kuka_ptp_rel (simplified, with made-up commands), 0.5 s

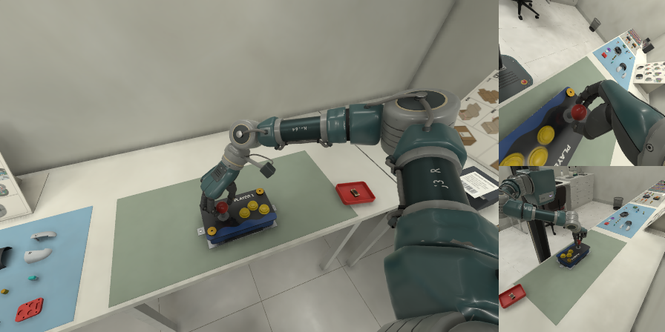R joints 95 45 -112 98 -53 53 109, 474 -75 100, 1 -1 -100, -28 96 -1, 32, tips 15 23 124, 25 69 126, 6 69 125, -10 43 56, -22 42 51. Torso joints 691. Base. Head -20 46. Camera 129 -32 612, 65 -24 -72, -34 -94 0

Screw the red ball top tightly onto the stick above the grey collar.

PTP_REL {A1 -1.79, A2 -17.27, A3 2.07, A4 -15.78, A5 -2.58, A6 35.74, A7 -48.67}
GRIP(39.5)
SET_thumb({thumb_x 0.0, thumb_y -1.7, thumb_z 0.0})
SET_index({index_x -1.1, index_y 3.7, index_z 0.0})
SET_middle({middle_x -0.1, middle_y 5.6, middle_z 0.2})
SET_ring({ring_x 0.0, ring_y -1.9, ring_z 5.9})
SET_little({little_x 0.6, little_y -2.3, little_z 5.3})
SET_torso({t1 -1.9})
